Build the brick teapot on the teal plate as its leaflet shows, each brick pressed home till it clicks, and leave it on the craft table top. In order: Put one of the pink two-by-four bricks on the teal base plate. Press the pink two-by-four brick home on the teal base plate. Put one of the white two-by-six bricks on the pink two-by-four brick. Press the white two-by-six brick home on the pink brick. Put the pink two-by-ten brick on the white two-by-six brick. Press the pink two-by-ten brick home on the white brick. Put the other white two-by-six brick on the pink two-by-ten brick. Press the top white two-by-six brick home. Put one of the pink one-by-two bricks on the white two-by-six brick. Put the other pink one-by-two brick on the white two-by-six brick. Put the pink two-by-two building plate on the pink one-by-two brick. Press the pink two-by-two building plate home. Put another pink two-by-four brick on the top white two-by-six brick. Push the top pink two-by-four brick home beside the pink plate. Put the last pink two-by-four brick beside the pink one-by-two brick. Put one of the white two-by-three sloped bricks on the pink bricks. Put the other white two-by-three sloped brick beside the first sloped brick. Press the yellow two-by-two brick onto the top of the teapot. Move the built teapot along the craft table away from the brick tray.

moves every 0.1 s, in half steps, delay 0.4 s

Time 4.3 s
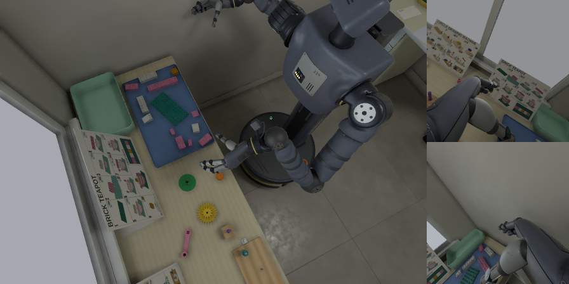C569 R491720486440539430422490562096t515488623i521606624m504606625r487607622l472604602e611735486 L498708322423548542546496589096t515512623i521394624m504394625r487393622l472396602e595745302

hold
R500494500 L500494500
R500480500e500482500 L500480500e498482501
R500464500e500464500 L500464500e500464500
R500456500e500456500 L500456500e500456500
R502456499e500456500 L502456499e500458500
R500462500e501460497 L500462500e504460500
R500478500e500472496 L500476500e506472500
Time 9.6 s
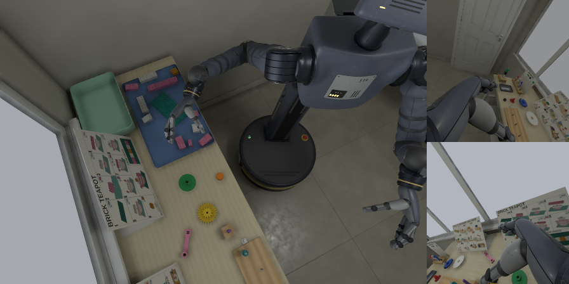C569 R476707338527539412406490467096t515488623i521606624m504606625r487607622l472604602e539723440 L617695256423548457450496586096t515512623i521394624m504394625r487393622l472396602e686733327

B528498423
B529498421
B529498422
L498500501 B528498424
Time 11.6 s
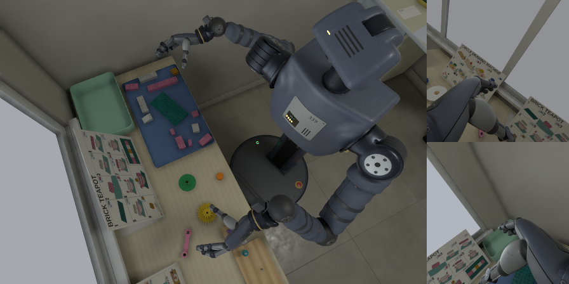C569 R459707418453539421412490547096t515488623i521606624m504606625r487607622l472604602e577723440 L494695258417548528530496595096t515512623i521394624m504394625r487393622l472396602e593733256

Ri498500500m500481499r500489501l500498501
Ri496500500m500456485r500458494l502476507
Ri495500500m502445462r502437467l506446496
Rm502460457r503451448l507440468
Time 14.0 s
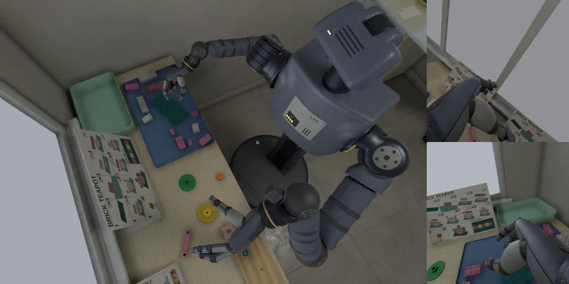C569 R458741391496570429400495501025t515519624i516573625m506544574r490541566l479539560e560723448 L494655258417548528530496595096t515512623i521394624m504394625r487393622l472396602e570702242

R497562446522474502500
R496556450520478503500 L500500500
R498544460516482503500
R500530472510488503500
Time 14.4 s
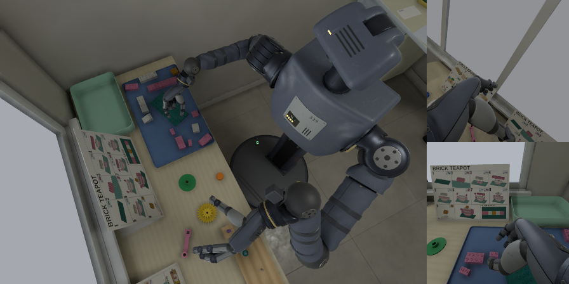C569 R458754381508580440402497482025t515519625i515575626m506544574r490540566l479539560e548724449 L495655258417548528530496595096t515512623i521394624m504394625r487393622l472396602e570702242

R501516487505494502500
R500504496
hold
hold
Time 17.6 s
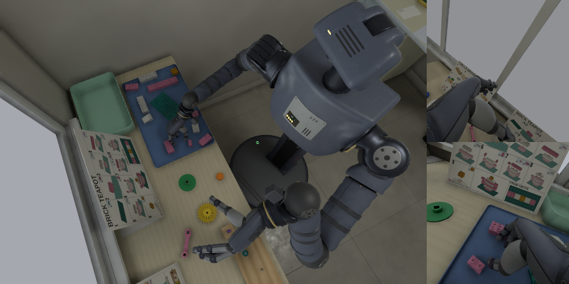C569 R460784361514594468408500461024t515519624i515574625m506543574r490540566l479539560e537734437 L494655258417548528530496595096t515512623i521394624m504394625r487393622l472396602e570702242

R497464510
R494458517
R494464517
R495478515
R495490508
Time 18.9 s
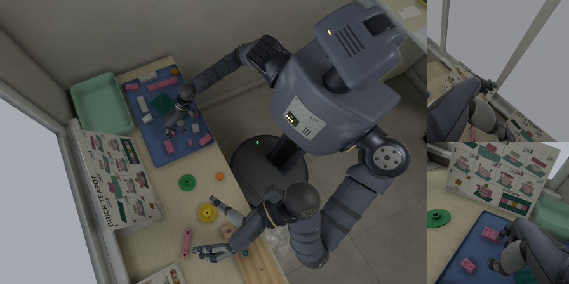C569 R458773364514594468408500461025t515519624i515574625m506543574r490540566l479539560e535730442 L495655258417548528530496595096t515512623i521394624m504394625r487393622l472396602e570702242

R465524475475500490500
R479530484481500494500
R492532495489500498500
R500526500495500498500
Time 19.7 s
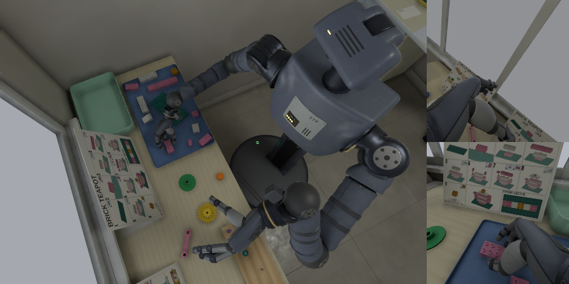C569 R446782355522583449408500460025t515519624i515574625m506543574r490540566l479539560e524734434 L494655258417548528530496595096t515512623i521394624m504394625r487393622l472396602e570702242

Rt501506498i501494497m500500498r500501498l500500498
Rt501512496i502487496m500500497r500500497l501500497
Rt501515496i502486496m500500497r500500497
Rt501515496i502485496m500500497r500500497l501501497
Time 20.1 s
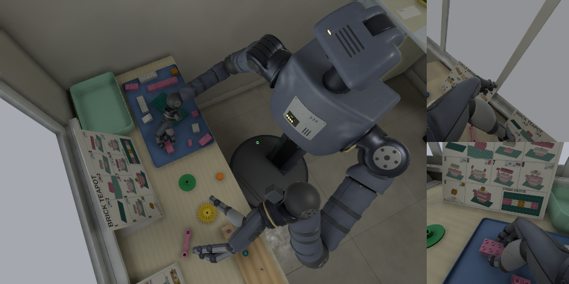C569 R446784355522583448408500460016t515525625i515568626m506543574r490540566l479539560e524735433 L495655258417548528530496595096t515512623i521394624m504394625r487393622l472396602e570702242

Rm500500497r500500497
R500498500m500500497r500500497l500500498
R500484500m500500497r500500497l500500498
R500468504
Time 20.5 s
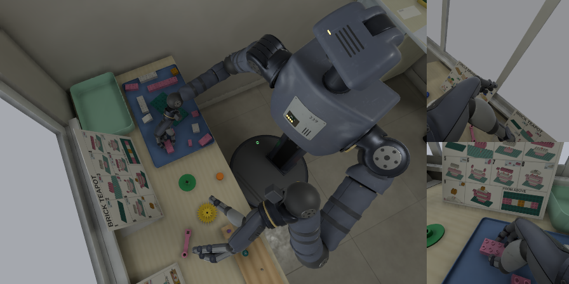C569 R446784355522583449408500460015t515526624i516567625m506544571r490540563l479539557e524735433 L494655258417548528530496595096t515512623i521394624m504394625r487393622l472396602e570702242

R498456529500492500500m500500497r500501497l500501498
R497454555500484500500
R494470579500480500500m500500497l500501498e491464540
R493492595499478498500m500501498r499501499
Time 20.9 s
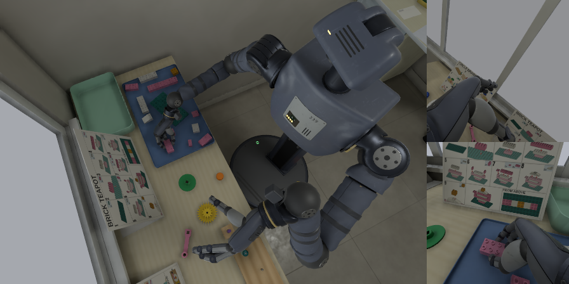C569 R446783355522583449408500460015t515526624i516567625m507544568r490540560l479540554e524734434 L494655258417548528530496595096t515512623i521394624m504394625r487393622l472396602e570702242

R493502601499478498500
R491506602500478500500
R491506602500478500500m500501499r500502499l500501500
R493506601502478499500
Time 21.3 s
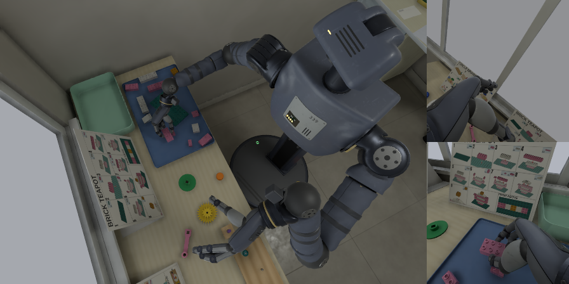C569 R446775369528583452414500450015t515526624i515567625m507544564r490541557l478541552e522728441 L495655258417548528530496595096t515512623i521394624m504394625r487393622l472396602e570702242

R495508594502478499500
R494510581502480499500
R496518551502486499500
R498522522
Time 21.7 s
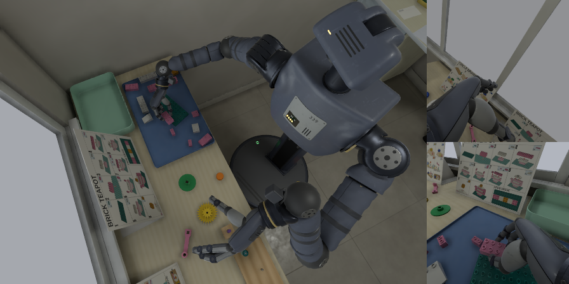C569 R444776392536583457423500436015t515526624i515567625m507545563r490543556l478542551e520723446 L495655258417548528530496595096t515512623i521394624m504394625r487393622l472396602e570702242

R500516504500498500500
hold
hold
hold
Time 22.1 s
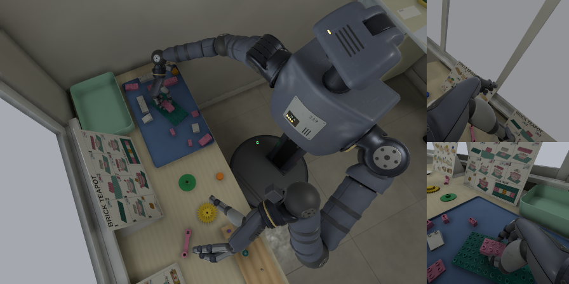C569 R443779407541583462431501427016t515526624i515567625m507546562r490543556l478542551e514719446 L494655258417548528530496595096t515512623i521394624m504394625r487393622l472396602e570702242

R503502501502502499500
R505506502
R504508500
R500506500
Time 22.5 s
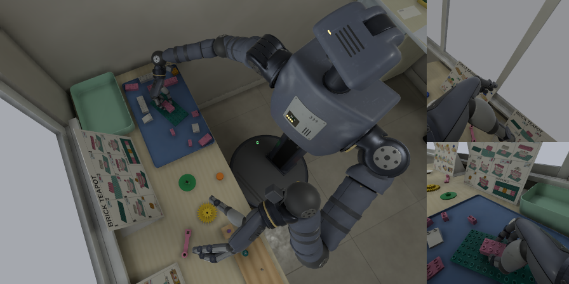C569 R443780407542583462432501427016t515526624i515567625m507545562r490543556l478542551e513720445 L495655258417548528530496595096t515512623i521394624m504394625r487393622l472396602e570702242

R498504501
hold
hold
R499500498
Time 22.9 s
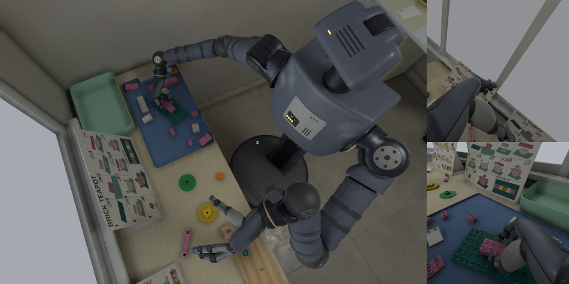C569 R444782407542583462431502428016t515526624i515567625m507546562r490543556l478542551e513720445 L495655258417548528530496595096t515512623i521394624m504394625r487393622l472396602e570702242

R501500497
R504500499
R503500501
R501500502
hold
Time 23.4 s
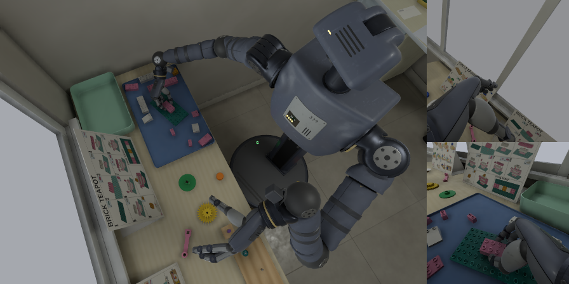C569 R443782407541583463431502428016t515526624i515567625m507546562r490543556l478542551e513720444 L495655258417548528530496595096t515512623i521394624m504394625r487393622l472396602e570702242

R498502501
hold
hold
hold
R500500500t500508498i501493498
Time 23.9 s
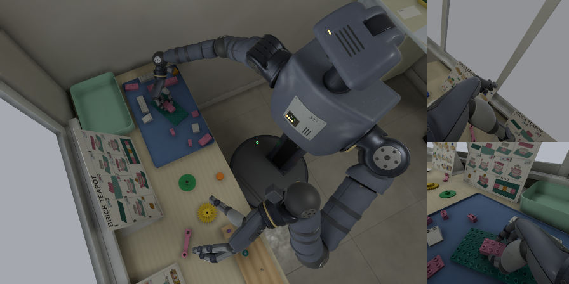C569 R444782407541583463431502428016t515526624i515567625m507546562r490543556l478542551e513720445 L495655258417548528530496595096t515512623i521394624m504394625r487393622l472396602e570702242

R500498500t500501500i500500501
Rt500498500i500501500
R500496500501500502500t500497500i500502500
R502484499508500510500t500496500i500503499
R503470497515500518500i500503500
R501474491515500518500t500497500i500503500m500499504r500499502l500499501
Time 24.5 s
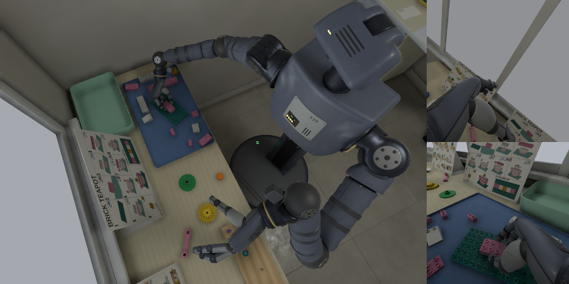C569 R443782408541583463431502428017t515525624i515569626m507546562r490543556l478542551e513720444 L494655258417548528530496595096t515512623i521394624m504394625r487393622l472396602e570702242

R495486487515500516500i500502500m500498507r500498506l501498505
R491494486515500516500i500502500m500498507r500499504l500499503
R491496486515500516500t500499500m500500506r500497504l501499505
R493498488515500516500m500500505r500498504l501499504
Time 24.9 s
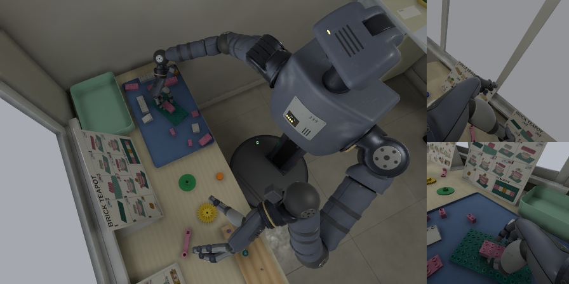C569 R443778407534589469431501428023t515521624i515572625m507545563r490543556l478542551e517719448 L494655258417548528530496595096t515512623i521394624m504394625r487393622l472396602e570702242

R495500487515500516500
R494502485513500517500l500500502
R493502488512500515500r500500502l500500501
R495508493507500508500
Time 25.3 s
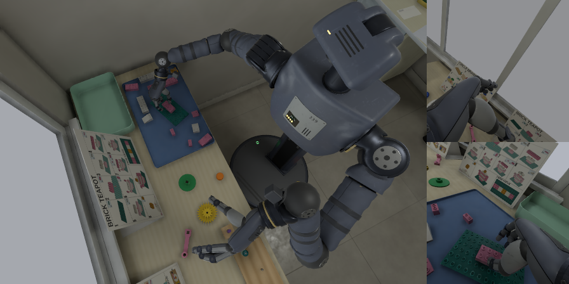C569 R441777405524595478431501428024t515520624i515574625m507543570r490541561l478540555e520717450 L494655258417548528530496595096t515512623i521394624m504394625r487393622l472396602e570702242

R499514498r500501501e498498501
R501518502
R500522504
R501530504
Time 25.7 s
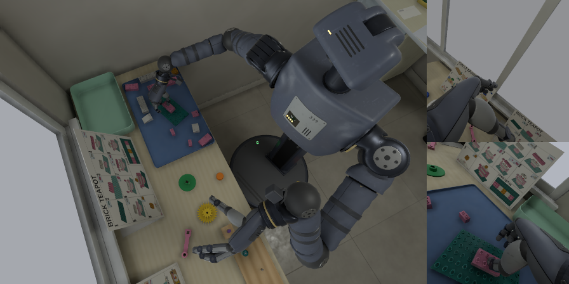C569 R439777402512599489431500428025t515519624i515574625m507543574r490539565l479539559e522717451 L495655258417548528530496595096t515512623i521394624m504394625r487393622l472396602e570702242

R501538504t498500501
R502542506
R503544507
Rt496501501
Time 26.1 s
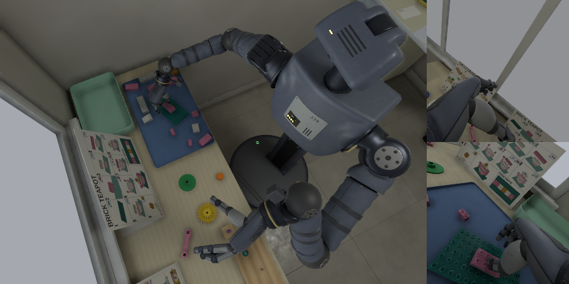C569 R439779402511599489431500428025t516519624i515574625m507543574r490540566l479539559e522717451 L495655258417548528530496595096t515512623i521394624m504394625r487393622l472396602e570702242

Rt494501501
Rt493501501
hold
R507542506t492501501
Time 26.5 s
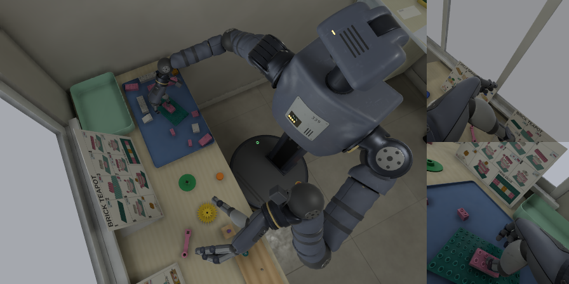C569 R438780403511599490431500428026t519518624i515574625m507543574r490540566l479539559e520717450 L496655258417547528530496595096t515512623i521394624m504394625r487393622l472396602e570702242

R506530504t491501501
R507516502t491501501
R504504500t491500501
R503492501
R501478502
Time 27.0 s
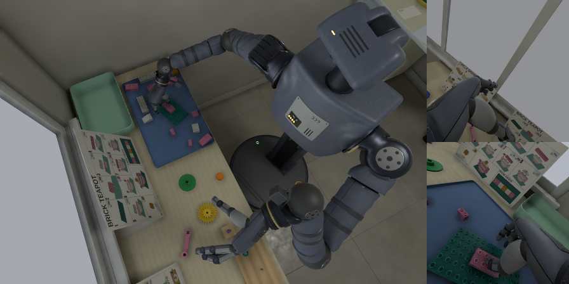C569 R438780402512599490431501428026t519518624i515574625m507543574r490540566l479539559e520717450 L496655258417547528530496595096t515512623i521394624m504394625r487393622l472396602e570702242

R494468502496504501500t501500499
R465472515495514498500t505500499
R433484532491524493500t506499499
R413494541488530490500t504499500
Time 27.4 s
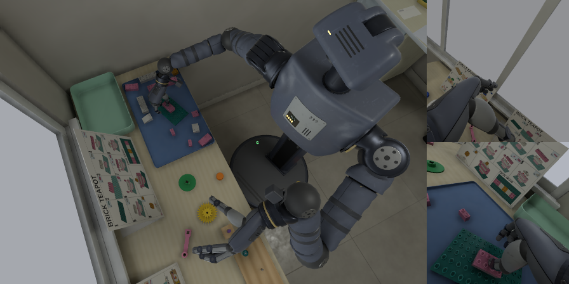C569 R439779402512599490431501428024t510520625i515574625m507543574r490540566l479539559e522717451 L494655258417548528530496595096t515512623i521394624m504394625r487393622l472396602e570702242

R409502543488532490500
R417502540488530492500
R428498536490528495500
R446498527492520496500
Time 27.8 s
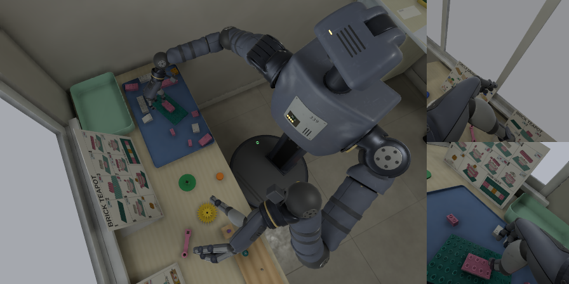C569 R432773406513598484424500435025t513519624i515574625m507543574r490540566l479539559e517715451 L495655258417548528530496595096t515512623i521394624m504394625r487393622l472396602e570702242

R466500517496512500500
R484502508498506501500
hold
hold
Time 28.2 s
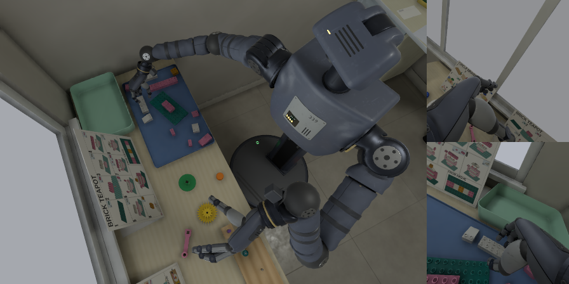C569 R415774413515595473412500452025t515519625i515574625m507543574r490540566l479539559e504715443 L494655258417548528530496595096t515512623i521394624m504394625r487393622l472396602e570702242

hold
R507508489
R511520479
R510536481
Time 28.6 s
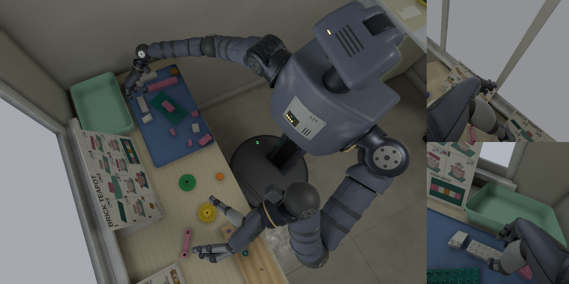C569 R408774416514594468409500459025t515519625i515574625m507543574r490540566l479539559e500715441 L494655258417548528530496595096t515512623i521394624m504394625r487393622l472396602e570702242

R507546489500502500500
R504538494
R501522497t500505500i499497500
R500512500t500513500i500489500
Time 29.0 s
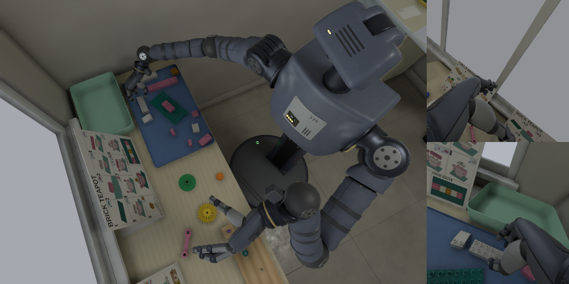C569 R410776414514594469409500459025t515519625i515574625m507543574r490540566l479539559e502716441 L494655258417548528530496595096t515512623i521394624m504394625r487393622l472396602e570702242

R500506500t500513500i500489500
Rt500502500i500498500
Rt501506498i501494498m500500499r500500499l500500499
Rt501512496i502488496m500500497r500500497l500500497
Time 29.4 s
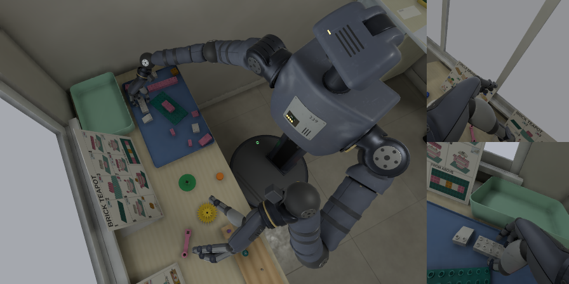C569 R410783412514594468408500460024t515520625i515574625m507543574r490540566l479539559e502720437 L494655258417548528530496595096t515512623i521394624m504394625r487393622l472396602e570702242

Rt501516495i502486496l501500497
Rm500500497r500500497
Rt502516496i502485496m500500497r500500497l501501498
R500496500m500500497l500500498
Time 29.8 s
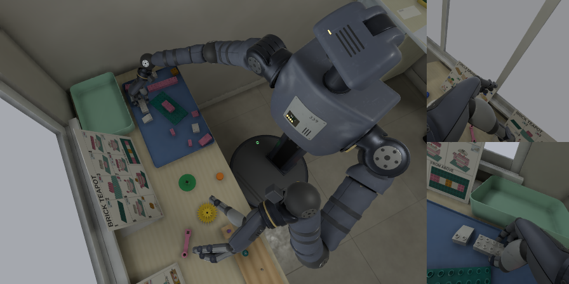C569 R410784412514594468408500460015t515526625i515568625m507543573r490540565l478539559e501720437 L495655258417548528530496595096t515512623i521394624m504394625r487393622l472396602e570702242

R500482500m500500497r500500497l500500498
R506464500500498500500t501516496m500500497l500500498
R533452496500486500500m500500497r500501497l500501498
R563450491500474500500
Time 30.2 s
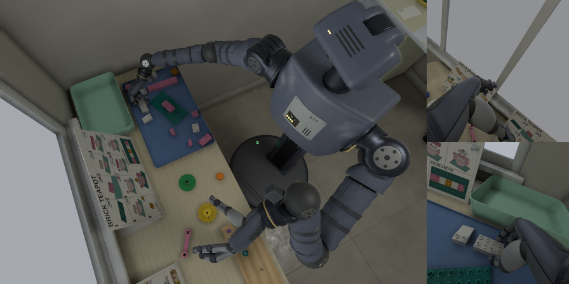C569 R410784412514594468408500460014t515527624i515568625m507544569r490540561l479540555e501720437 L495655258417548528530496595096t515512623i521394624m504394625r487393622l472396602e570702242

R588464488500468500500m500501498l500501498e557484549
R604482487499468498500m500501498r499501499
R604494487499468498500
R591500487499472498500
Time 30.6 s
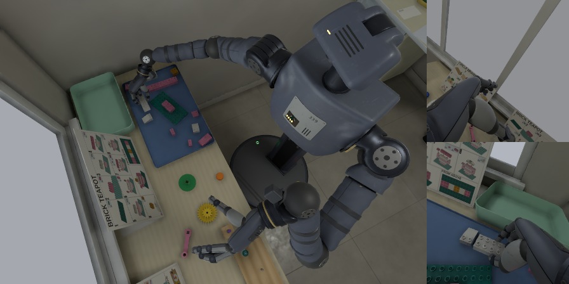C569 R415776412516594470411500454014t515527624i515568625m507544565r490541558l479540553e504718441 L494655258417548528530496595096t515512623i521394624m504394625r487393622l472396602e570702242

R561512492499480498500r500501499l500501500
R531522497499488498500
R510516498
hold
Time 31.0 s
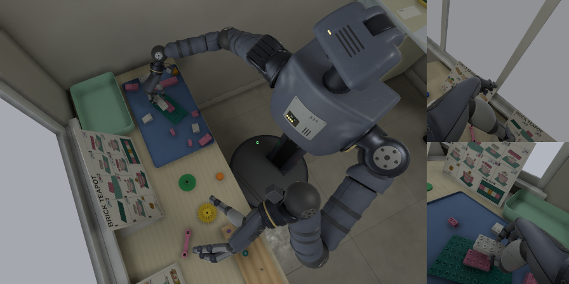C569 R437772409522594475425500434015t515527624i515568625m507545563r490542557l478541551e518716451 L495655258417548528530496595096t515512623i521394624m504394625r487393622l472396602e570702242

hold
hold
R502504499498500501500
R502508499
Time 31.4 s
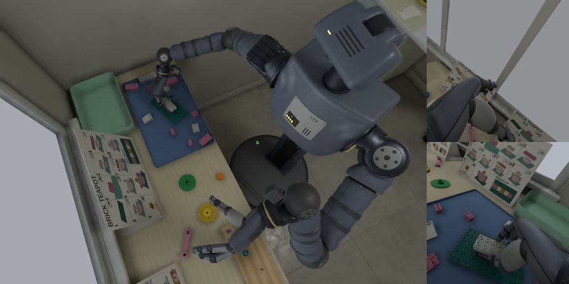C569 R443775409525594476430501429015t515527624i515568625m507545563r490542556l478542551e523717452 L494655258417548528530496595096t515512623i521394624m504394625r487393622l472396602e570702242

R500510500499502503500
R498506501
R498502501500500500500
hold
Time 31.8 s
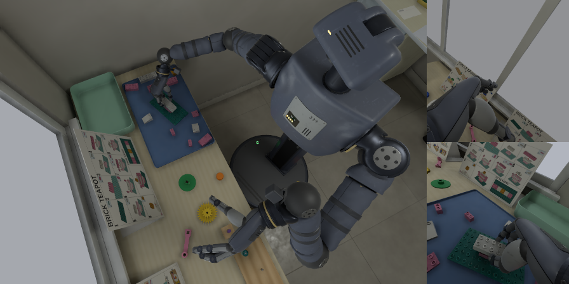C569 R444776408525594476430500429015t515527624i515568625m507545563r490542556l478542551e523717451 L495655258417548528530496595096t515512623i521394624m504394625r487393622l472396602e570702242

R500502500
R501502497
hold
R504500499
